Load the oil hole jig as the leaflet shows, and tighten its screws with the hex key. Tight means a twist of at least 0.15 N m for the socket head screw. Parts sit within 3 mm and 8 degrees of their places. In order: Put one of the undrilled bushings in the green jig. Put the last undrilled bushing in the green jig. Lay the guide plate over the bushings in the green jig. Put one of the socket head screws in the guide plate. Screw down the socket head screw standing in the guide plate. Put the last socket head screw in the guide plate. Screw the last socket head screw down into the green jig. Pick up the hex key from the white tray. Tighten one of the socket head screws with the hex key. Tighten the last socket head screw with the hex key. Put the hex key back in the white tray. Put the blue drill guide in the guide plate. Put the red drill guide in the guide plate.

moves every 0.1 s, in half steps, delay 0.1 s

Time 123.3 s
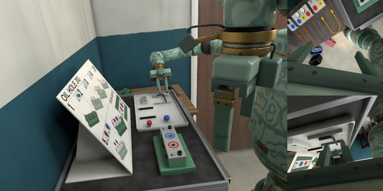C523 R517600486505566425600500507028e587551528 L533550319499600500567501575110e591503276

R502526484
R501522494
R500514500
hold
R502504499
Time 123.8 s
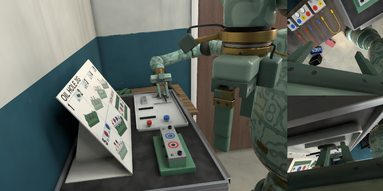C523 R517604484506566425600500508028e585552527 L533549319499600500567501575110e591503276

hold
hold
hold
R501504502500500500472
hold
hold
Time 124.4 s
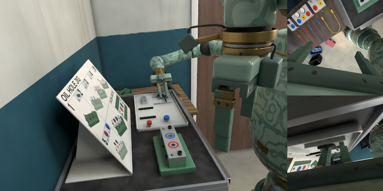C523 R517604484506565425600501508006e585553527 L533550319499600500567501575110e591503276

hold
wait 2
R501498502503500501500
R502490499504498499500
R502478496507494500500
R502468489510488501500
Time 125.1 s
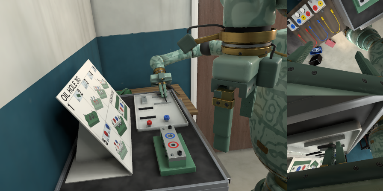C523 R518602483508568427599500511006e585552527 L533550319499600500567501575110e591503276

R504462481514482503500
R504460471519476504500e478480493
R504462463523472506500
R504466459526472507500
R503472455524470508500
